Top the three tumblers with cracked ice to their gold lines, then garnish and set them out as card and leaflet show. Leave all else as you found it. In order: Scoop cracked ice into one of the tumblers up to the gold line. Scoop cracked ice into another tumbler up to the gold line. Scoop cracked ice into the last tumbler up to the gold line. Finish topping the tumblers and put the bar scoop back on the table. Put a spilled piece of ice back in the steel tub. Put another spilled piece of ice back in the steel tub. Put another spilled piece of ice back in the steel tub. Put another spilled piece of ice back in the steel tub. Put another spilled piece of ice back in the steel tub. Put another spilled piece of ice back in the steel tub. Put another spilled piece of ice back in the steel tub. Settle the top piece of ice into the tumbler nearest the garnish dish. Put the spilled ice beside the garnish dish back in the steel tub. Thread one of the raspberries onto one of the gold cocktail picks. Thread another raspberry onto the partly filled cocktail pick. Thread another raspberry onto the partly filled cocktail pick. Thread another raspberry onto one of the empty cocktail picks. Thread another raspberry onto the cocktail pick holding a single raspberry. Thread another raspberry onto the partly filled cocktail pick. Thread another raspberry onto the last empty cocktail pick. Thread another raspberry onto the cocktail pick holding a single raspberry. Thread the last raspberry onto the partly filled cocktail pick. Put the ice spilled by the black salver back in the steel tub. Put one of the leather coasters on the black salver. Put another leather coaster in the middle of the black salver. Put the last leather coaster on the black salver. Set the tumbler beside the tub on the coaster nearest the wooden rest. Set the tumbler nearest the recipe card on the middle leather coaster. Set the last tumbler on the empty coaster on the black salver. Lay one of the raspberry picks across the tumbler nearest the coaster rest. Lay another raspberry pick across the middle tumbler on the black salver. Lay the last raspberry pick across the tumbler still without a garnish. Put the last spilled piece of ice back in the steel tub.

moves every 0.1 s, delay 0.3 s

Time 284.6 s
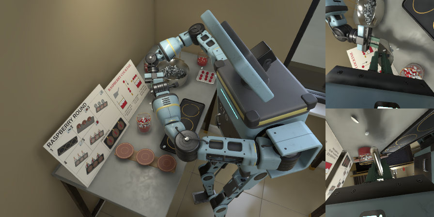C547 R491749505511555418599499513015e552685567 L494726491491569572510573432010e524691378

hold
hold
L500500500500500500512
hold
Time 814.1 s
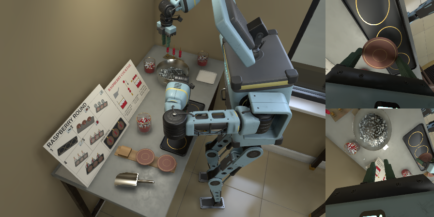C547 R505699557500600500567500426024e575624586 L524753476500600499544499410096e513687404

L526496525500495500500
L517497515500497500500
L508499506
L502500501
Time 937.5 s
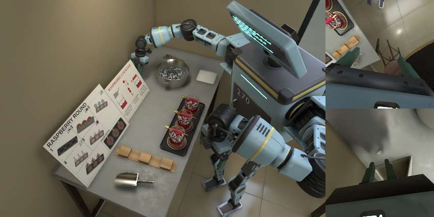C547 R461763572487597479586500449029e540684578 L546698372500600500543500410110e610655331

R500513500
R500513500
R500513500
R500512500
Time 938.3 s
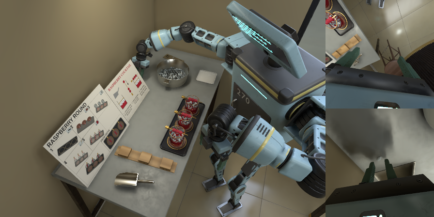C547 R462770572488597479586500449029e539686576 L546698372500600500543500410110e610655331

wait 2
R500501500
R500502500
R500503500
R499504500
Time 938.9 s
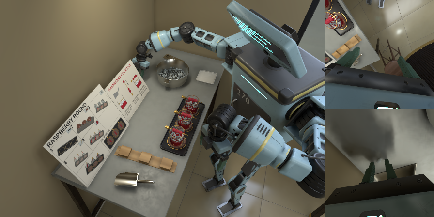C547 R462772572487597479586500449029e538687576 L546698372500600500543500410110e610655331

R499504500
R500504500
R500504500
R500504500
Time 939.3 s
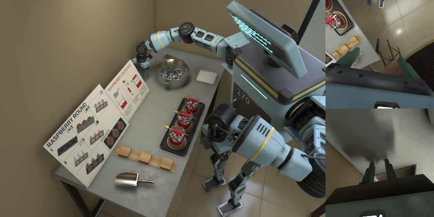C547 R462774573488597479586500449029e538688575 L546698372500600500543500410110e610655331

R500503500
R500503500
R500504500
R500504501
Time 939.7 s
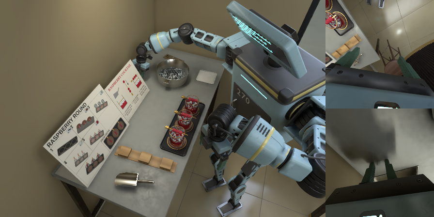C547 R462776572488597479586500449029e537688574 L546698372500600500543500410110e610655331

R500500500
hold
hold
hold
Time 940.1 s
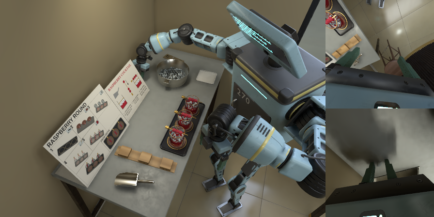C547 R462776572487597479586500449029e537689574 L546698372500600500543500410110e610655331

hold
hold
hold
hold
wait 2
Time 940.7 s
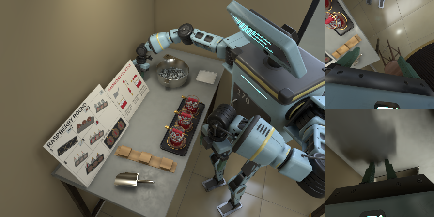C547 R462776572488597479586500449029e537689574 L546698372500600500543500410110e610655331

R501500501500500500497
hold
R500500500500500500497
hold
R500500500500500500497
R500500500
R500500500500500500497
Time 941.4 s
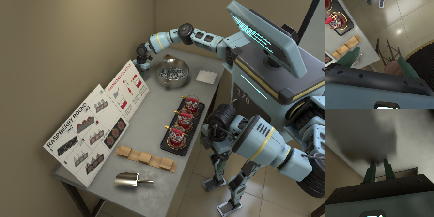C547 R462776573487597479586500449024e537689574 L546698372500600500543500410110e610655331

hold
R500500500500500500497
hold
R500500500500500500497
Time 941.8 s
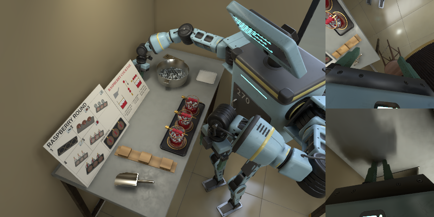C547 R462776573487597479586500449018e537689574 L546698372500600500543500410110e610655331

hold
R500500500500500500497
hold
hold
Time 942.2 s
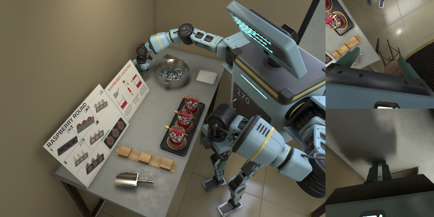C547 R462776573487597479586500449013e537689574 L546698372500600500543500410110e610655331

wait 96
R500497500
R500492500
R500485500
R500479500
R501474500
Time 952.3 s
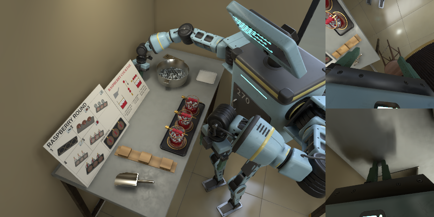C547 R462776573488597479586500449012e537689575 L546698372500600500543500410110e610655331

R502470500
R509469500501499499500
R519470501502498498500
R532473501504497497500
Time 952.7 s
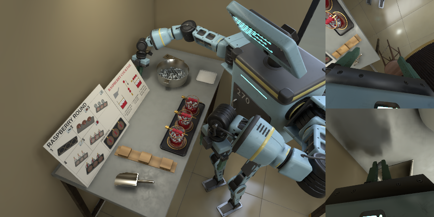C547 R462767573487597479586500449012e540686578 L546698372500600500543500410110e610655331

R543477501506496496500
R550483502507496496500
R553489502507496495500e543504519
R555496502506496495500
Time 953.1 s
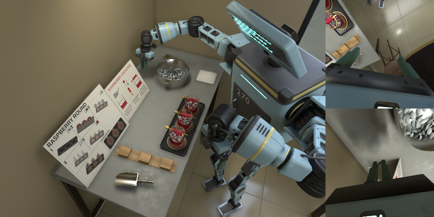C547 R472753573491598484587501452012e550682585 L546698372500600500543500410110e610655331

R553504502506496496500
R544514502506496496500
R532521500504497497500
R518527500
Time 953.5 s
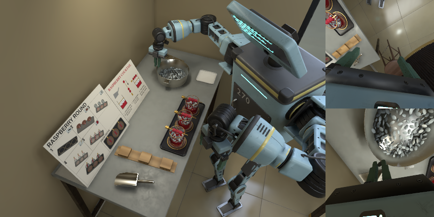C547 R492748574496600493590501456012e569684594 L546698372500600500543500410110e610655331

R507528501e500502500
R502522500500500499500e495503499
R500514500e496502499
R500506500
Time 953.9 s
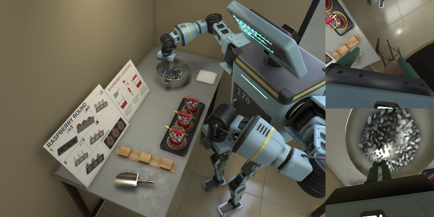C547 R507756575499600500592501460012e579683596 L546698372500600500543500410110e610655331

hold
hold
hold
R500501500
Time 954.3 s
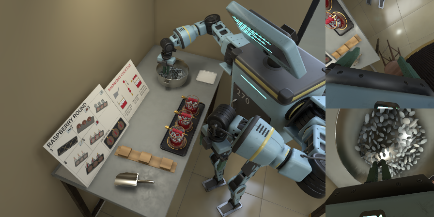C547 R507763575500600500592500460012e577684596 L546699372500600500543500410110e610655331

hold
R500500500500500500512
hold
hold
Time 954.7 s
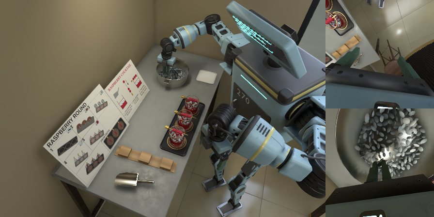C547 R507763575500600500592500460012e577684596 L546698372500600500543500410110e610655331

hold
hold
hold
hold
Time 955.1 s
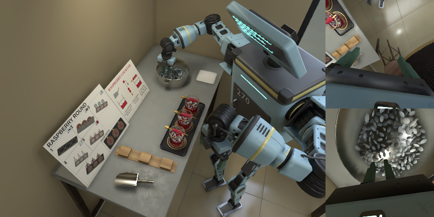C547 R507763575500600500592500460024e577684596 L546698372500600500543500410110e610655331

hold
hold
hold
hold
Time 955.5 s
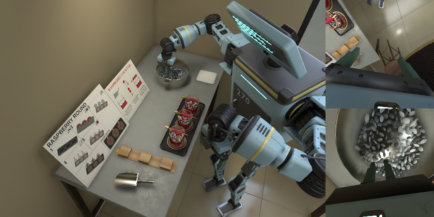C547 R507763575500600500592500460024e577684596 L546698372500600500543500410110e610655331

R500493500
R500483500500500500527
R502471498
R504461495500499500540
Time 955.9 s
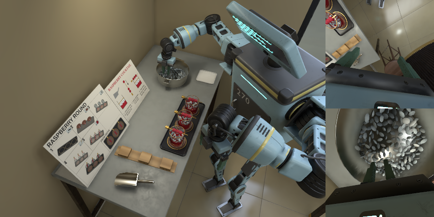C547 R508763575500600500592500460024e577684596 L546698372500600500543500410110e610655331

R510457491500499500540e513501502
R515457486500500500540e514502502
R517457483500500499540e512501502
R519458482500500499529e508500501
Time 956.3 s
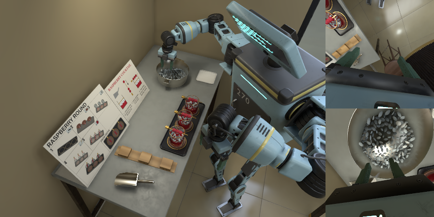C547 R508751574500600500592500460052e581683596 L546698372500600500543500410110e610655331

R519460481e507500501
R518463482
R514473487
R508482492e500492500
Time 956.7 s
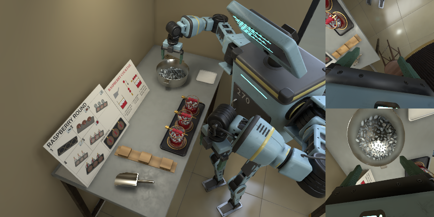C547 R517729566499600500592501460110e586684597 L546698372500600500543500410110e610655331

R504492496e500491500
hold
hold
hold
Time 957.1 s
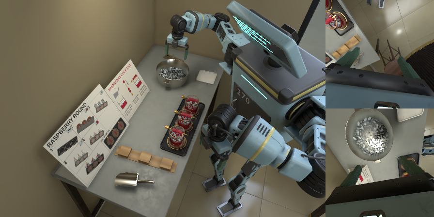C547 R522719561499600501592501460110e587682597 L546698372500600500543500410110e610655331

hold
hold
hold
hold
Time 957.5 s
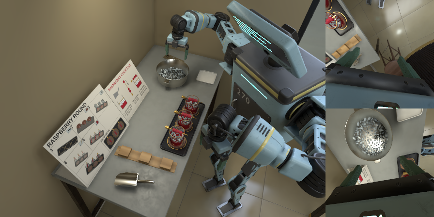C547 R522719561500600500592500460110e587681597 L546699372500600500543500410110e610655331

hold
hold
hold
hold
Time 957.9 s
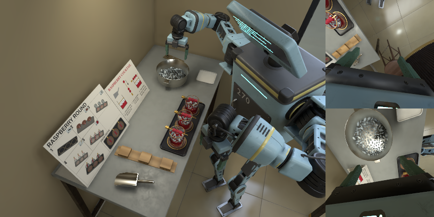C547 R522719561500600500592500460110e587681597 L546698372500600500543500410110e610655331

hold
hold
hold
hold
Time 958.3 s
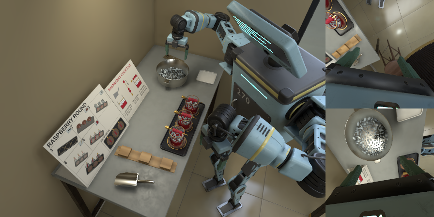C547 R522719561500600500592500460110e587681597 L546698372500600500543500410110e610655331

done
